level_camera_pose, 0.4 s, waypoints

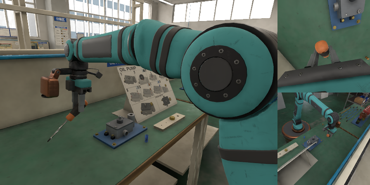R -235 263 641, -5 100 -6, 76 0 -65, 33. Camera 390, 1 28 96, 100 -4 0
R441566410495600494576500435033

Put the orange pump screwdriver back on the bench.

R425579400471589464577500436015
